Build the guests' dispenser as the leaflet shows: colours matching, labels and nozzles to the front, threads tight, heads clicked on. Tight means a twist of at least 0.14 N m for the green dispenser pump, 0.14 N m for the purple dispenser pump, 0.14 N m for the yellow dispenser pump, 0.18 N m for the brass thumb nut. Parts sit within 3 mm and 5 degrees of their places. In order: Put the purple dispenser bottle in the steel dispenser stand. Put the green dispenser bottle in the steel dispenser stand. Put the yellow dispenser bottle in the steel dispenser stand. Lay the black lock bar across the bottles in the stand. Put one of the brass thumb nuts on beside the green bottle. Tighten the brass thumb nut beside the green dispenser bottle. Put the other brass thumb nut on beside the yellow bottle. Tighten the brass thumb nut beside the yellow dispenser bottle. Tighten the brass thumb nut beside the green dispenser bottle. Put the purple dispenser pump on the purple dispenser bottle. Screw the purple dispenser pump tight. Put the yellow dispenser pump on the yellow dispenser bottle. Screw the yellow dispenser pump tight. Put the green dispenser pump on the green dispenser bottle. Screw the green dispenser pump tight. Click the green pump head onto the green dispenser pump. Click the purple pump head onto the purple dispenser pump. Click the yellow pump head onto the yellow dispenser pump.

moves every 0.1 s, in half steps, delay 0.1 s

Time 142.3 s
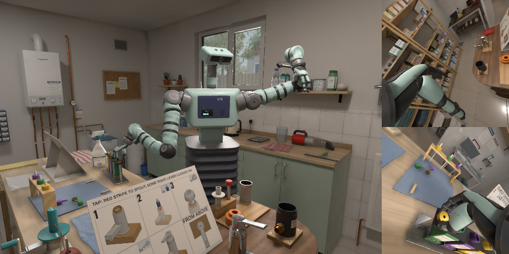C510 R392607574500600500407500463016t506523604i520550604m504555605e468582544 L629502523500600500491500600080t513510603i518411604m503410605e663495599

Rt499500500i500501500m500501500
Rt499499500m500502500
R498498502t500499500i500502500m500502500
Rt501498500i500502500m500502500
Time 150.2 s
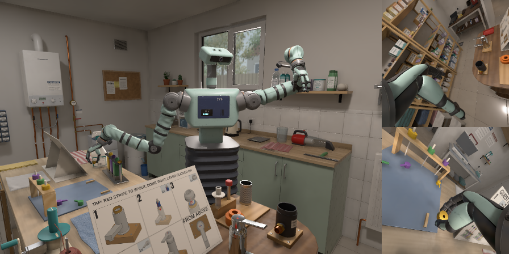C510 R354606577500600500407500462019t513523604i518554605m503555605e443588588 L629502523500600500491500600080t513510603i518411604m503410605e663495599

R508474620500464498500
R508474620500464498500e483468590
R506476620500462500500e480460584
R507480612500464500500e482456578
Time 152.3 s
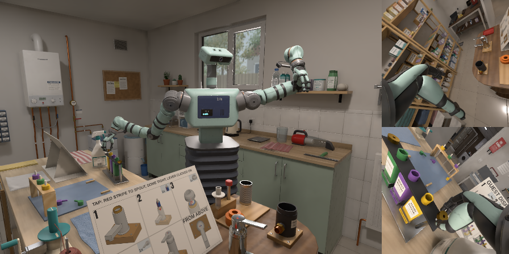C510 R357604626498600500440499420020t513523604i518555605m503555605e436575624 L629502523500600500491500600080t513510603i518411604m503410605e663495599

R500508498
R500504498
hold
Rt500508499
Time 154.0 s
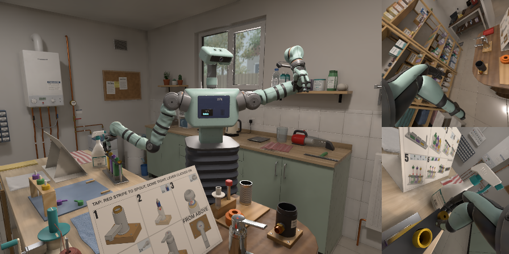C510 R356606626500600501427499568019t511524604i517554605m504556605e439586587 L629502523500600500491500600080t513510603i518411604m503410605e663495599

R498498498502602498500
R498500498504602498500e423438457
R498500498504602498500
R500500500502602500500
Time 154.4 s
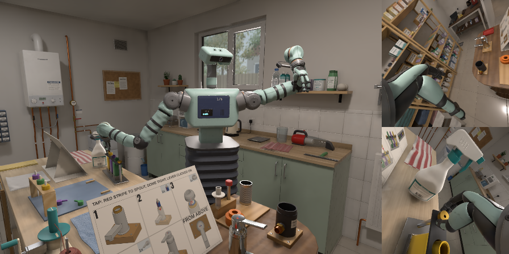C510 R355606626502600501496499600019t512524604i517555605m504557605e423575574 L629502523500600500491500600080t513510603i518411604m503410605e663495599

R500498500500594500500
R498498496500558500500
hold
R499498494500504500500t502508498i500493498m500492498
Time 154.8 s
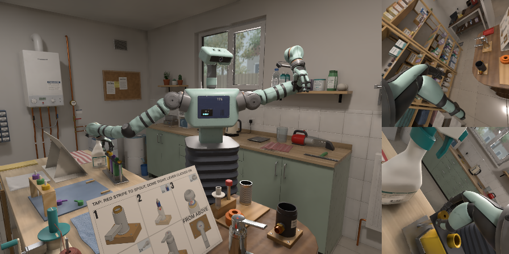C510 R355606627502600500556499583019t512525604i517555605m504557605e409559575 L629502523500600500491500600080t513510603i518411604m503410605e663495599

hold
hold
R497498494500498500500t501506499i500495499m500494498
R497498494500494500500t500502500i500498500m500498500
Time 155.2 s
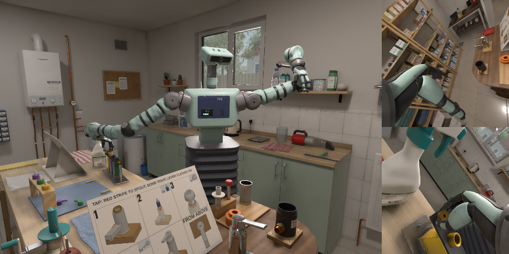C510 R355606627503600500557498582019t513525604i518555605m503557606e408559575 L629502524500600500491500600080t513510603i518411604m503410605e663495599

R499496494500488500500t500499500i500501500m500501500
R500492496498480500500t500498500i500501500m500501500
R502486498498462500500t500498500i500501500m500502500
R504478498500442500500t500497500i500502500m500502500
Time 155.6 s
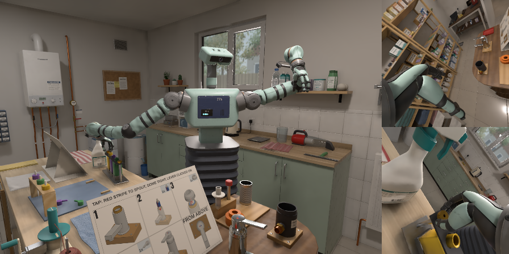C510 R355606626503600500549499587022t513524604i518558606m503559606e410561573 L629502523500600500491500600080t513510603i518411604m503410605e663495599

R504482496500422502500t500496500i500503500m500503500e564570498
R504490498500406502500m500502499e576578519
R502494500498402502500t500497500e574570533
R502494500498402502500t500498500
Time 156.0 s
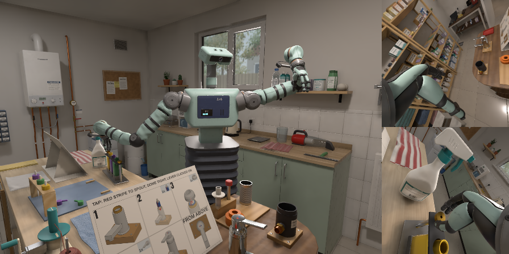C510 R355603626502600501494499600028t513520604i518560606m503562606e423575573 L629502523500600500491500600080t513510603i518411604m503410605e663495599

R502494500498402500500
R502494500498400500500m500499500e551532567
R502496500496400500500t500499500
R502496502496408500500
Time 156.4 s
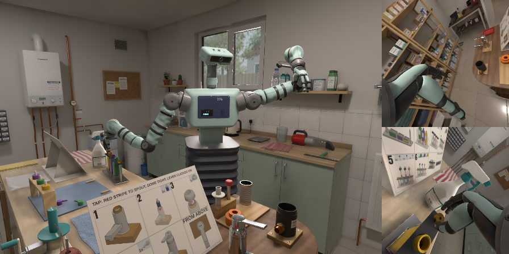C510 R356602625501600501420500560030t513518604i518561606m503561605e438586588 L629502523500600500491500600080t513510603i518411604m503410605e663495599

R502496502496444502500
hold
R500498500498498500500
hold
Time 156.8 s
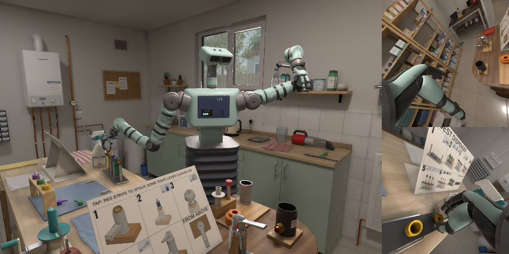C510 R356601626500600500405500530030t513518604i518561606m503561605e440587594 L629502524500600500491500600080t513510603i518411604m503410605e663495599

R500498500500494500500t500502500i500496499m500497500
R500498502500458500500t500504500i500494499m500495500
R502498502500422498500i500494500
R502496504498406498500t500504500m500495500
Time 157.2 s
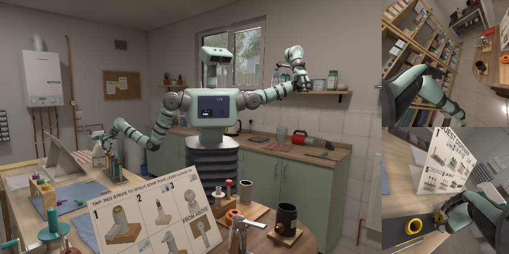C510 R356602626500600500401500516026t513519604i518558605m503558605e440586598 L629502523500600500491500600080t513510603i518411604m503410605e663495599

R502496504498402500500t500503500i500496500m500495500
R502496502498402500500t500503500e472462567
R500498500498402500500t500503500i500498500
R500498498498402500500t500503500e451444551
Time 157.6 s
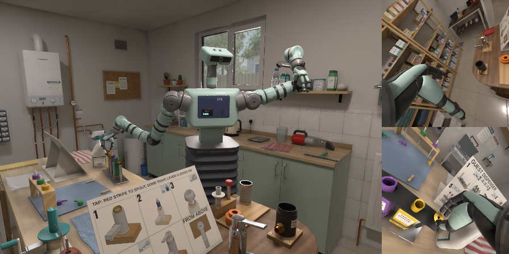C510 R357602626501600501416501446017t513523604i518553605m503553605e437580614 L629502524500600500491500600080t513510603i518411604m503410605e663495599

R500500498498408500500t500504499i500497499m501498499
R498512498498444500500t500501500i499500500m501500500
R498524498500490500500t500503500i500498500m500499500
R500518500502546500500t501506499i500496499m500499500e528536477
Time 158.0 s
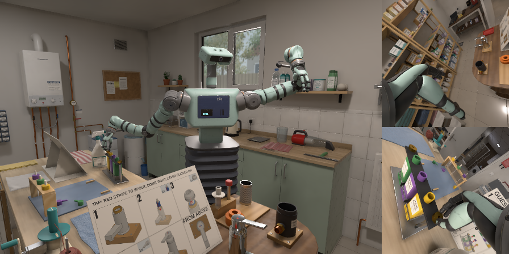C510 R356603626500600499463499407011t513526604i518550605m504550604e428570622 L629502523500600500491500600080t513510603i518411604m503410605e663495599

R500518500500592498500t500507498i500496499e554566455
R500520498500614496500t501508498i500495499m500498500e562570438
R498520498500618496500i499495498e553560426
R498518498500616498500t503507498i499496499e540548416
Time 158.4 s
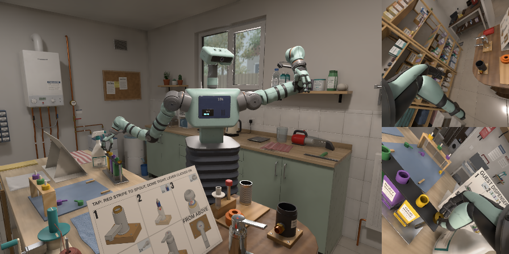C510 R356603626500600499419499442009t511527604i518550605m504549604e436579614 L630502523500600500491500600080t513510603i518411604m503410605e663495599

R498518498502616498500t502505499i500497499m500501501e523536407
R498518496502616498500t502503499i500498500m500502501e506522401
R498518496502616498500
R496518496500616498500t502502499i500499500
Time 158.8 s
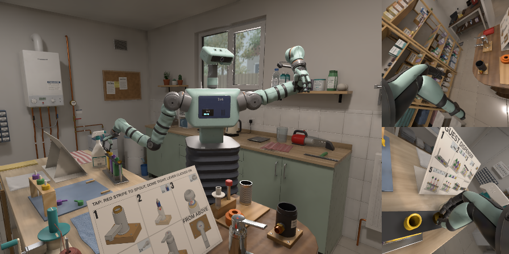C510 R356603627500600499403500526009t511527604i518550604m504548603e439586595 L630502523500600500491500600080t513510603i518411604m503410605e663495599

R496518496500616498500t502502500
R498518496502618498500i500499500
R496518496502618498500t502505499i500498500e436446442
R496518496500616498500e428432463
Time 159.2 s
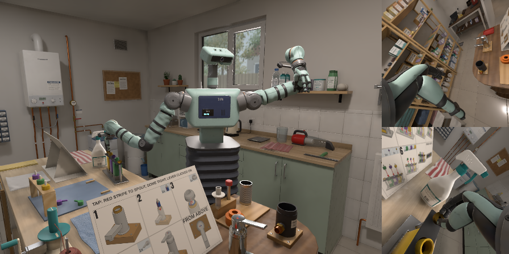C510 R356603627500600499459501591009t511527604i518549604m504548603e429580575 L630502523500600500491500600080t513510603i518411604m503410605e663495599

R496516496500608498500e426424479
R496502496502566498500t503504499
R496488496502514500500t503503499i500498500
R498486498500458502500i500498499
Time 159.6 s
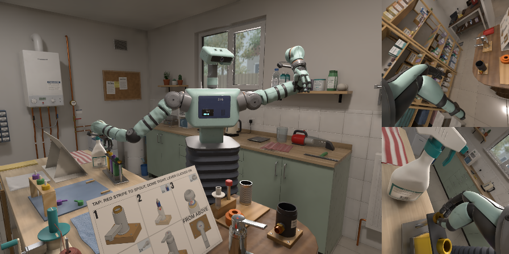C510 R356603627501600500528500596009t511528603i518551605m504549604e415566570 L630502523500600500491500600080t513510603i518411604m503410605e663495599

R502490498498410502500t500497501i500502500m500502501
R506492497500390500500e577574531
R508492497500386502500i500503501e575566551
R506496499498386502500t500499501e565552564
